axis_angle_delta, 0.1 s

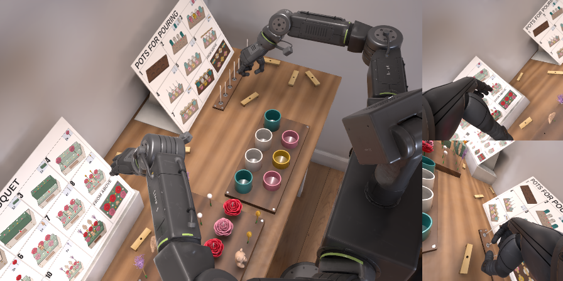R 495 -457 919, -1 1 -100, 77 64 0, 9, tips 14 23 90, 15 51 91, 5 36 62, -8 34 55, -18 33 50. L 541 118 1132, 0 0 -100, -99 17 0, 81, tips 13 10 103, 18 -89 104, 3 -90 105, -11 -90 102, -24 -88 86. Base. Camera 148 532 1993, 27 -53 -81, -91 -41 -4

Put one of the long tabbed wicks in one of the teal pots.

right position: 5.5 -4.0 0.7; rotation: -0.09 -0.12 -0.99 6.1; gripper: 0.2; thumb: 0.1 0.7 -0.2; index: 0.1 -0.5 -0.2; middle: 0.0 0.0 -0.1; ring: 0.0 0.0 -0.1; little: 0.0 0.0 0.0
left position: 0.0 0.0 0.0
